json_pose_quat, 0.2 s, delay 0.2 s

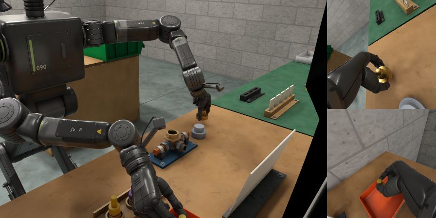R 773 -111 105, 64 37 -67, 50 -86 0, 2, tips 16 35 123, 16 59 125, 6 46 62, -10 43 56, -22 42 51. L 439 469 47, 0 0 -100, 24 -97 0, 46, tips 15 -13 124, 23 -74 125, 6 -75 126, -10 -43 56, -22 -42 51. Base. Camera 1042 -486 563, -60 69 -40, 75 66 2
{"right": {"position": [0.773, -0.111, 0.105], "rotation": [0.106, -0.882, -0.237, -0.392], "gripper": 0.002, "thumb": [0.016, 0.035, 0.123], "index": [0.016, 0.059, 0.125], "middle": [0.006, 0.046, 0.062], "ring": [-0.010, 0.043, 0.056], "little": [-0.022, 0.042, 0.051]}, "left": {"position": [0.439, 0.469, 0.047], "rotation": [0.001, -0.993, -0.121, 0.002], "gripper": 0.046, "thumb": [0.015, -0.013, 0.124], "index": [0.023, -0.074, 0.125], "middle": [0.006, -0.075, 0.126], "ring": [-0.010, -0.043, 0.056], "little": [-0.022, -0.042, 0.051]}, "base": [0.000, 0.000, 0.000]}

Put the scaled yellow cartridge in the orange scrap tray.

{"right": {"position": [0.773, -0.111, 0.066], "rotation": [0.107, -0.883, -0.239, -0.391], "gripper": 0.000, "thumb": [0.021, 0.065, 0.110], "index": [0.022, 0.028, 0.109], "ring": [-0.011, 0.043, 0.056]}, "left": {"position": [0.439, 0.469, 0.048], "gripper": 0.031, "thumb": [0.016, -0.041, 0.118], "index": [0.022, -0.061, 0.123], "middle": [0.006, -0.061, 0.121], "little": [-0.021, -0.041, 0.051]}}
